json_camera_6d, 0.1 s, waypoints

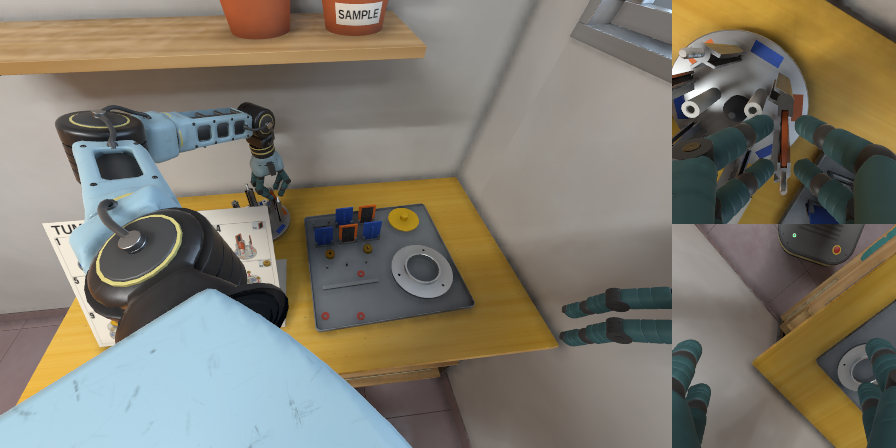R 331 141 282, 0 64 76, -85 -41 35, 112, tips 19 -66 131, 19 66 131, -19 66 131, -19 -66 131. L -186 -98 782, 0 64 76, 85 -41 34, 14, tips 19 15 131, 19 -15 132, -19 -15 131, -19 15 131. Base. Head 49 50. Camera 1468, 0 -64 -77
{"right": {"position": [0.331, 0.141, 0.282], "rotation": [-0.535, 0.647, -0.544, -0.845, -0.408, 0.345], "gripper": 0.112, "thumb": [0.019, -0.066, 0.131], "index": [0.019, 0.066, 0.131], "middle": [-0.019, 0.066, 0.131], "ring": [-0.019, -0.066, 0.131]}, "left": {"position": [-0.186, -0.098, 0.782], "rotation": [-0.534, -0.646, 0.546, 0.845, -0.409, 0.344], "gripper": 0.014, "thumb": [0.019, 0.015, 0.131], "index": [0.019, -0.015, 0.132], "middle": [-0.019, -0.015, 0.131], "ring": [-0.019, 0.015, 0.131]}, "base": [0.000, 0.000, 0.000], "head": [0.863, 0.871]}

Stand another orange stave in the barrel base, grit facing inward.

{"right": {"position": [0.330, 0.141, 0.282], "rotation": [-0.535, 0.647, -0.544, -0.845, -0.409, 0.344], "gripper": 0.112, "thumb": [0.019, -0.066, 0.131], "index": [0.019, 0.066, 0.131], "middle": [-0.019, 0.066, 0.131], "ring": [-0.019, -0.066, 0.131]}, "left": {"position": [-0.143, -0.101, 0.745], "rotation": [-0.712, -0.535, 0.454, 0.702, -0.545, 0.459], "gripper": 0.014, "thumb": [0.019, 0.015, 0.131], "index": [0.019, -0.016, 0.131], "middle": [-0.019, -0.015, 0.131], "ring": [-0.019, 0.014, 0.131]}, "base": [0.000, 0.000, -0.001], "head": [0.860, 0.870]}
